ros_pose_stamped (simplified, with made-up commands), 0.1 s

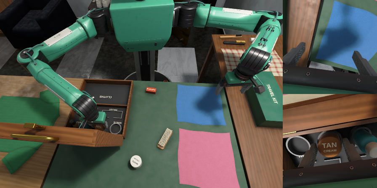R 604 -255 46, 0 -1 -100, -13 -99 1, 60. L 512 394 151, -1 0 -100, 0 -100 0, 110. Base. Camera 908 -3 767, -56 -3 -83, 3 100 -6
right_pose: {position: {x: 0.6038, y: -0.2545, z: 0.0461}, orientation: {x: 0.998, y: -0.067, z: 0.000, w: 0.003}}
right_gripper: {position: 0.0597}
left_pose: {position: {x: 0.5118, y: 0.3945, z: 0.1514}, orientation: {x: 1.000, y: -0.001, z: -0.005, w: 0.000}}
left_gripper: {position: 0.1100}
base: {forward: 0.0000, left: 0.0000, turn_left: 0.000}

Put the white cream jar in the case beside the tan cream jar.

right_pose: {position: {x: 0.5959, y: -0.2468, z: 0.0772}, orientation: {x: 0.997, y: -0.076, z: 0.008, w: 0.001}}
left_pose: {position: {x: 0.5115, y: 0.3944, z: 0.1517}, orientation: {x: 1.000, y: -0.001, z: -0.004, w: 0.001}}
base: {forward: 0.0001, left: 0.0000, turn_left: 0.000}
